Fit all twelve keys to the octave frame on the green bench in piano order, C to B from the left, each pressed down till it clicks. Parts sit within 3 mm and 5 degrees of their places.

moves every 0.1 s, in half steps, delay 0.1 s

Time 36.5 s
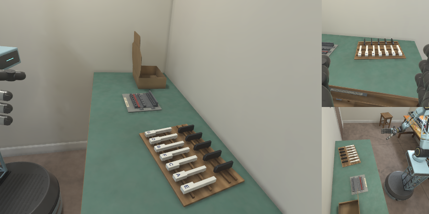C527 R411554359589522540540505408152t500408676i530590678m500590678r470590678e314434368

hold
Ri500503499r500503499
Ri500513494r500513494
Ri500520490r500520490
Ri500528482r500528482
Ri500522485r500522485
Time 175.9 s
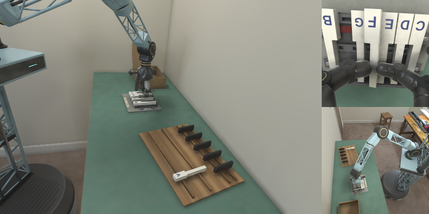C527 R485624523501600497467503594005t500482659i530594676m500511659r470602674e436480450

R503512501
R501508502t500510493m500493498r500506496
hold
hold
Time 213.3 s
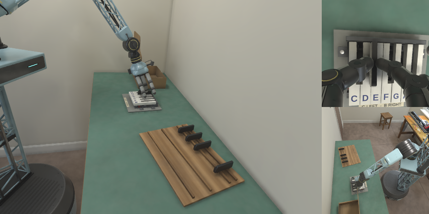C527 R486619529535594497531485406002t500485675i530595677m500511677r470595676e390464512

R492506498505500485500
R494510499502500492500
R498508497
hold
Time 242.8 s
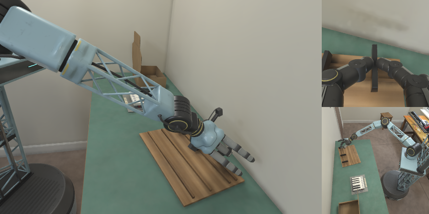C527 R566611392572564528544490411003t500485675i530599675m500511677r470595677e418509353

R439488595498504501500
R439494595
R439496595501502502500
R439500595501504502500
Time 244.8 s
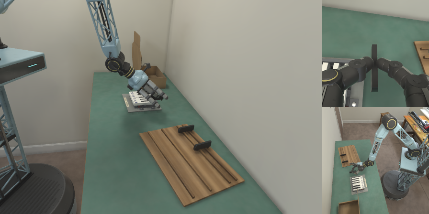C527 R500609492574565519531492405003t500485675i530598675m500511677r470595677e421457444

R460530560501504502500e504520563
R476534536
R489526516
hold
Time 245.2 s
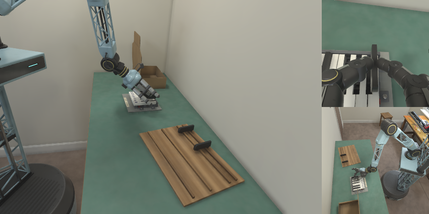C527 R492615506574565517528493404003t500485675i530598675m500511677r470595677e422461457

R498500501
hold
hold
hold
hold
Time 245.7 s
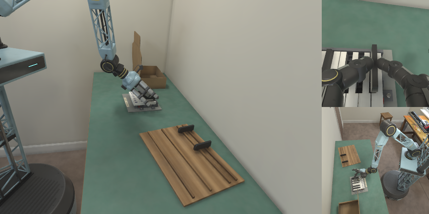C527 R491616506574565517528493404003t500485675i530598675m500511677r470595677e423462458

R501500497
hold
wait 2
R501502502495502510500
R500506504491502520500
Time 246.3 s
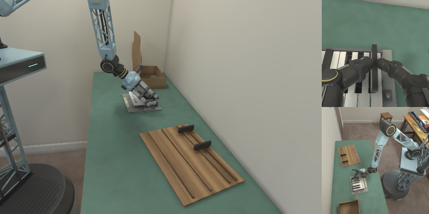C527 R491616506574565517528493404003t500485675i530598675m500511677r470595677e423462458

R500508507493500516500
R501514502
R506512501
R507506503
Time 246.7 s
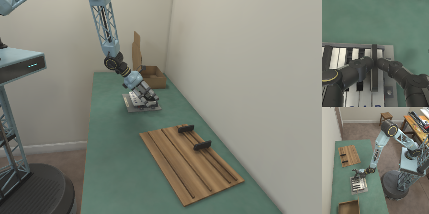C527 R491619507568572514528492404003t500485675i530598675m500511677r470595677e421461461

R501504502504500491500
R495508496506500482500
R495510496505500485500
R496512498504500491500
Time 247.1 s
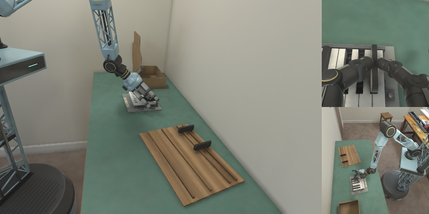C527 R492620507572568515528492404003t500485675i530598675m500511677r470595677e424464460

hold
R497504499
hold
hold
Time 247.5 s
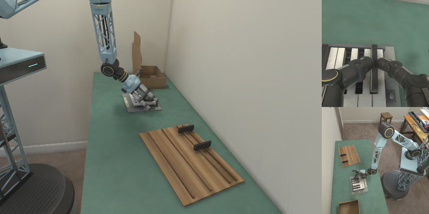C527 R491621507574565516528492404003t500485675i530598675m500511677r470595677e426467459

Rt500513494i500499500m500479490
Rt500504498m500493497
Rt500499500i500501500m500500501
Ri500501500m500501500
Rt500499500
Rm500501499
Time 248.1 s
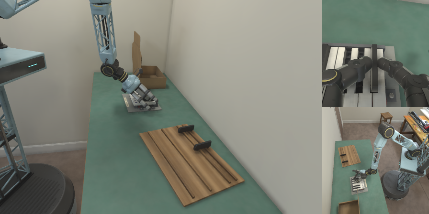C527 R491622507574565516528492404007t500483675i530599675m500513678r470595677e426467459

Rt500497500m500502500
Rt500496500m500504500
hold
Ri500509495m500503500r500510495
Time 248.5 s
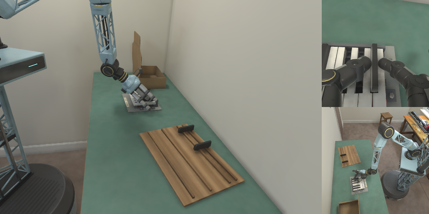C527 R491622507574565516528492404012t500480675i530598675m500516678r470595677e426467459

R500498500i500515491m500502500r500517491
R502492499506498501500i500519487m500502500r500521487
R501486497508496502500i500517488r500519487
R501482494509494504500i500512491r500513490
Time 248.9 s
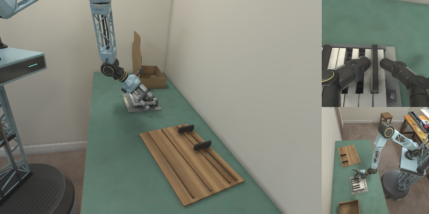C527 R491621507574565518528494404016t500479675i530614666m500519678r470612667e426467458

R500484496509494504500i500508494r500509493
R499490498506496501500t500500501r500505496
Ri500502498
R500500500r500501499
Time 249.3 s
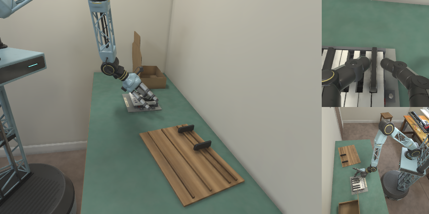C527 R491618506572565524531500405017t500479676i530623658m500519678r470624658e426464451

Rt500501500m500499500
Rt500505500m500495500
Rt500506500
Rm500495500
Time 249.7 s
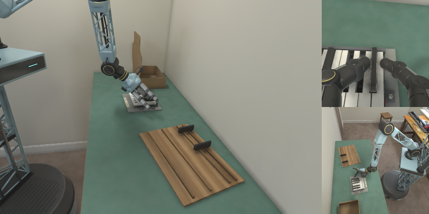C527 R491618506572565524532500405013t500481676i530624657m500517678r470623659e426465451

Rt500505500m500495500
Rt500505500m500495500
Rt500505500m500495500
Rt500505500m500495500
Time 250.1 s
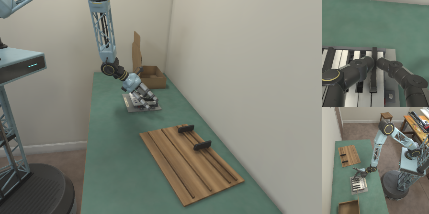C527 R491618506572565524532500405001t500486676i530625657m500511678r470623659e426465451

R500500500t500504498i500499500m500495498
R500506500t500511495i500495504m500483492r500499501
R500510500t500515493i500493506m500478489r500493506
R503512501t500508497i500492506m500488495r500490508
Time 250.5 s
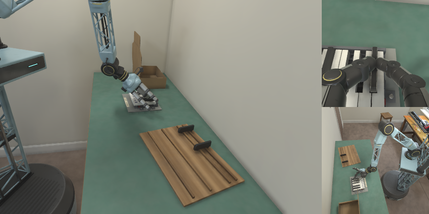C527 R491619506572565524532500405000t500490675i530622659m500508677r470622659e427465451

R503514501t500508497i500492506m500488495r500490508
R503516501t500517492i500492506m500474486r500493505
R504520500t500525486i500492505m500463476r500496503
Ri500492505r500497502
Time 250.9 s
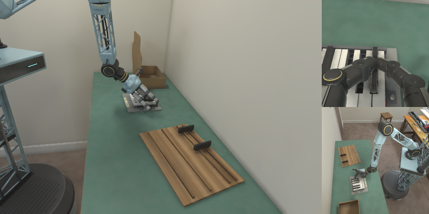C527 R491620507573565524532500405000t500491675i530612666m500508677r470611668e428467451

Ri500492505m500463477r500496502
Ri500492505r500498502
Ri500492505r500496502
Rt500523487i500493503r500496503
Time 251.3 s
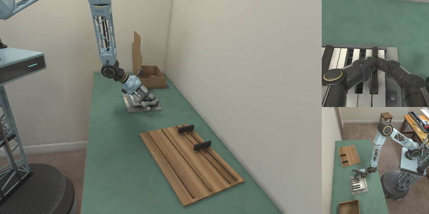C527 R491621507572565524532500405000t500491675i530603672m500508677r470608670e428468451

R502504499t500515492i500503498m500474485r500501499
R499498498t500500498i500516490m500494496r500512492
Rt500489501i500517490m500510501r500516488
R500496500t500488501i500520486m500512501r500515488
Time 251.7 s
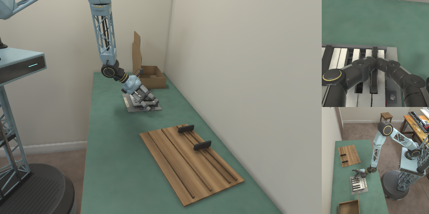C527 R491621506572565524532500405000t500489675i530608669m500508677r470612667e428467451

R500480500r500509492
R502460496i500509493r500505496
R514448477499498498500r500505496
R531446455497496499500t500498500m500502500r500505496
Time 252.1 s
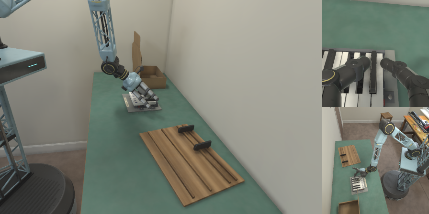C527 R492615506572565524532499405017t500479676i530624657m500519678r470621660e426464451

R549460432497496499500t500497500m500502500
R559474416496496498500m500502500
R563488409496496498500r500501499
R563494409496496498500
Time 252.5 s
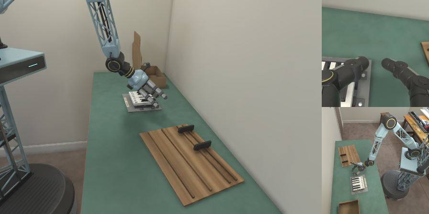C527 R502608490573565524534496406021t500476676i530625657m500521678r470625657e422457439

R563498409496496498500
R564500410496496498500e506512437
R563500409496498498500e506514437
R563498409496498498500e505518433
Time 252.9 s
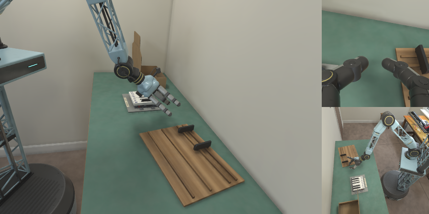C527 R516607471573564524537493407022t500476676i530625657m500521678r470625657e423459425

R565498408496496498500
R563500409494496499500
R563498409496496498500
R562498410496496498500
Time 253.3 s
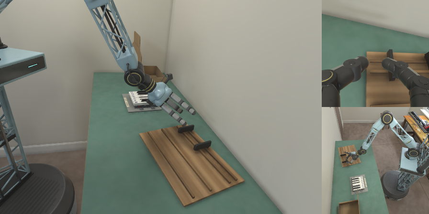C527 R530607451573564524539489409022t500476676i530625657m500521678r470625657e424463410

R563500409496498498500
R562502410496498498500
R563506411496496498500
R562512410496496498500
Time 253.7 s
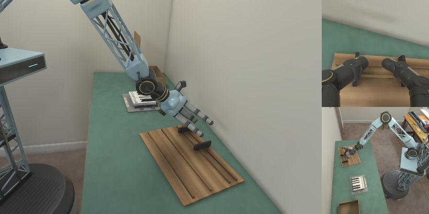C527 R544608432573564523541486410022t500476676i530625657m500521678r470625657e425471394

R553524419498496497500
R544534435498498497500
R527538457498498497500
R514534482
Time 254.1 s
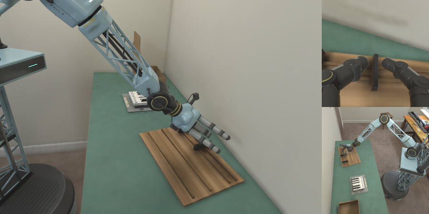C527 R555614416573564524543483412022t500476676i530625657m500522678r470625657e425485378

R504520495
R500506500
R498500501
hold
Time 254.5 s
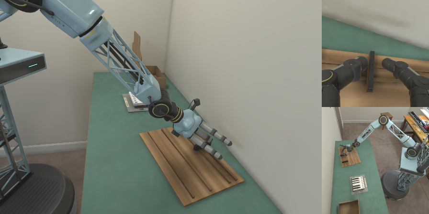C527 R556617414574563524544483412022t500476676i530625657m500522678r470625657e426491375

R500502500
R500514500
R498528501
R498536501
R500532500
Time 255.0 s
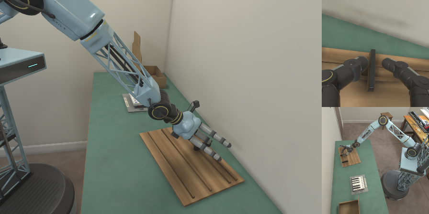C527 R556620414574563524544483412022t500476676i530625657m500522678r470625657e427493375

R499520498
hold
hold
Rt500502500m500498500
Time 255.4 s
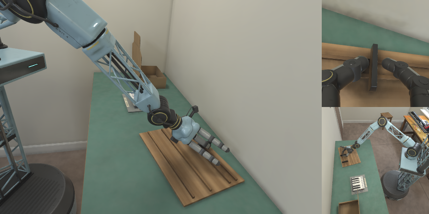C527 R555625414574563524544483412022t500476676i530625657m500522678r470625657e428496374

Rt500505500m500495500
hold
Rt500505500m500495500
Rt500505500m500495500
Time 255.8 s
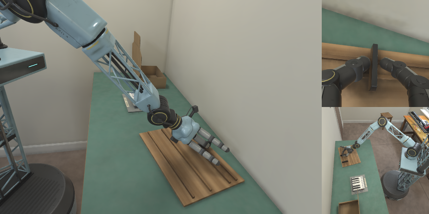C527 R555625414574563524544483412014t500480676i530625657m500517678r470625657e428496374

Rt500505500m500495500
Rt500505500m500495500
Rt500501500m500499500
Rt500506497i500498501m500489495r500497503
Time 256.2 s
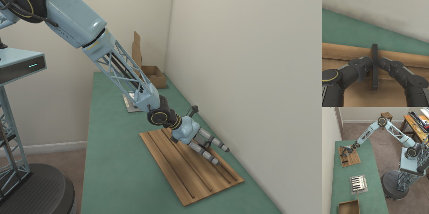C527 R555625414574563524544483412007t500484676i530625657m500514679r470625657e428496374

Rt500513494i500495505m500478489r500493506
R500498500t500518491i500492506m500471485r500493506
R500484500i500492506m500473486r500492506
R498470501t500518492i500492506m500473486r500492506
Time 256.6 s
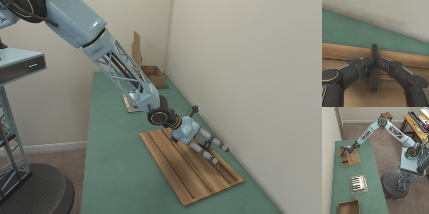C527 R555625414574563524544483412003t500485675i530619662m500512677r470619662e428496374

R498464501t500517492i500492505r500492506
R498468501i500492505r500492505
R500482500i500492505r500492505
Ri500492505r500492505
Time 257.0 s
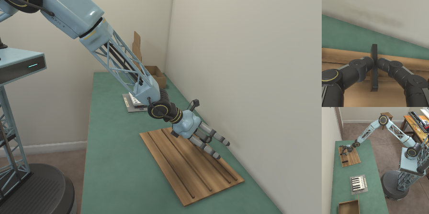C527 R555618415574563524544483412003t500485675i530609668m500512677r470609669e426491375

Ri500492505r500492505
Ri500492504r500493504
R500496500i500491504r500496502
R497480507
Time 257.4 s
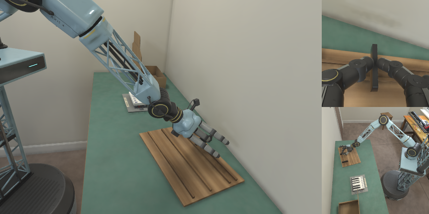C527 R555618415574563524544483412003t500485675i530600674m500512677r470600674e426491375

R489464516r500498501
R473460540500502500500e496436554
R458464564501504502500e500422583
R447476585501506502500e501424596
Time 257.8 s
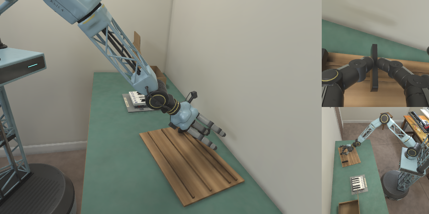C527 R551611420574563524543483411003t500485675i530595676m500512677r470598675e425483380

R438486590501506502500e501434600
R437494591
R437498596499504503500
R436502594499506503500
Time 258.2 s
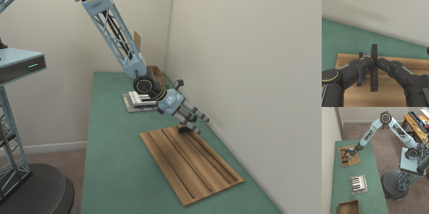C527 R539608439574563522540484410003t500485675i530595676m500512677r470598675e425469399

R437500596501506502500
R436500594501504502500
R436502594501504502500
R436502594501506502500
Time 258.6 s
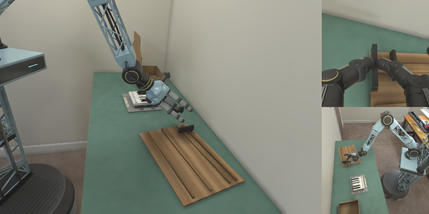C527 R525607459574564520537485408003t500485675i530595676m500512677r470598675e424462419

R437502596501506502500
R436500594
R438500593501504502500
R436502594501506502500e480488593
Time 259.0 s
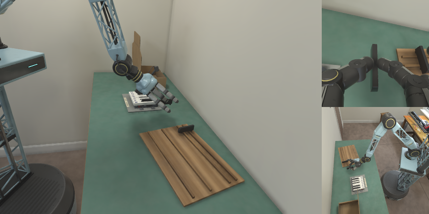C527 R511608480575564518534486407003t500485675i530595676m500512677r470598675e422457437

R436502594
R436504594500504500500
R440510589501506502500
R446522583501506502500
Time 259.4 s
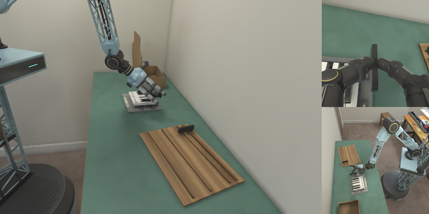C527 R498608500575564515530487406003t500485675i530595676m500512677r470598675e418456455

R453530572501506502500
R468534546
R484532524
R495520508
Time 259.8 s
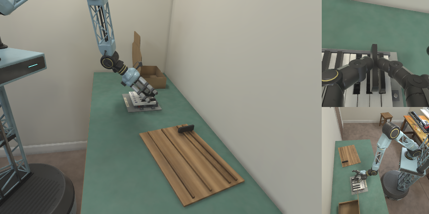C527 R489615513575565513527488405003t500485675i530595676m500512677r470598675e418460468

hold
hold
hold
R500502500496500512500
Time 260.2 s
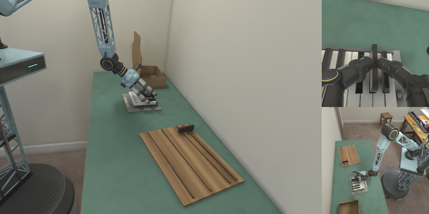C527 R489616513575565513527488405003t500485675i530595676m500512677r470598675e419462469

R500506500494500520500
R501508502495500515500
R502514499
R504512502
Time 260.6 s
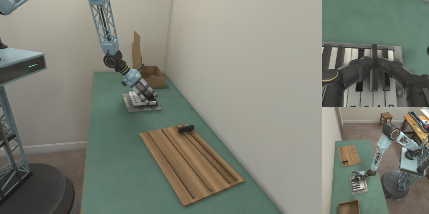C527 R489618513568572511528488405003t500485675i530595676m500512677r470598675e417460470

R506506501
R502506499502500492500
R496508498506500482500
R496506498505500485500
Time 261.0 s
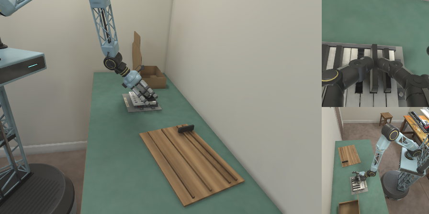C527 R490620513571569511528487405003t500485675i530595676m500512677r470598675e419462471

R496504498504500491500
hold
R498500501
hold
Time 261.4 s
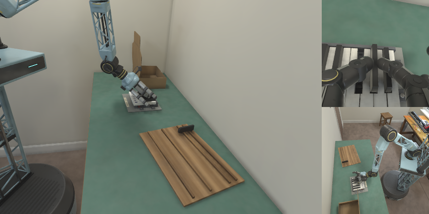C527 R489621513575565513527488404003t500485675i530595676m500512677r470598675e421466470

hold
Rt500513494m500480490r500499500
Rt500505498m500493497
Rt500499500m500500501r500501500
Rm500501500r500501500
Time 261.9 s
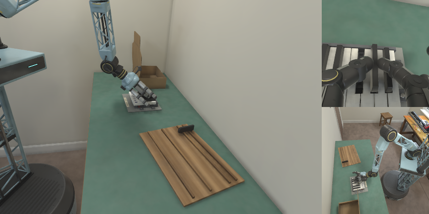C527 R489621513575565513527488405004t500485675i530595676m500512677r470597676e421466470

Rt500499500
Rt500499500m500500499
Rt500497500i500502499m500503500r500501499
Rt500496499m500504499
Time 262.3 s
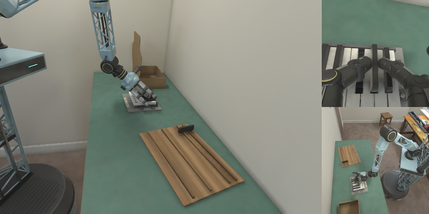C527 R489621513575565513527488405008t500483675i530595676m500514678r470598675e421466470

Rt500496500
Rt500498500i500513494m500503500r500512493
Ri500520489r500516490
R500494500500498500500i500516490r500516490
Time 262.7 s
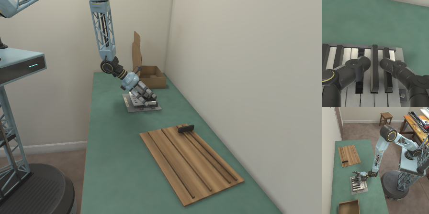C527 R489621513575565513527488405015t500479675i530602672m500518677r470604672e421466470

R500490500503494501500t500499501i500516489r500515489
R499488498503494501500i500511491r500511491
R499490498501494502500i500509493
R498494501r500504496
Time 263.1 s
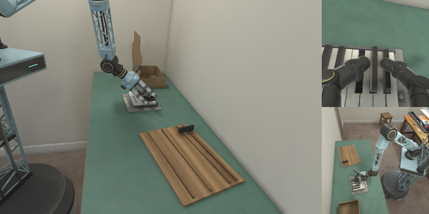C527 R489619513574565516530489405017t500478676i530621660m500519678r470621660e421464468

hold
Ri500503497
Rt500502500m500499501
Rt500506500m500496501r500501500
